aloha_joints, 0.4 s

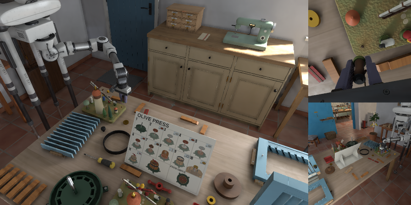R joints -61 88 98 101 93 82 53, 743 90 78, 1 0 -100, -100 7 -1, 25. Torso joints 685. Base. Camera 1405 -787 972, -33 69 -64, 89 45 2
[-1.056, 1.542, 1.710, 1.759, 1.628, 1.431, 0.934, 0.23, 0.685, 0.000, 0.000, 0.000]

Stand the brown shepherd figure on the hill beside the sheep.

[-1.053, 1.543, 1.711, 1.810, 1.626, 1.438, 0.809, 0.18, 0.685, 0.000, 0.000, 0.000]
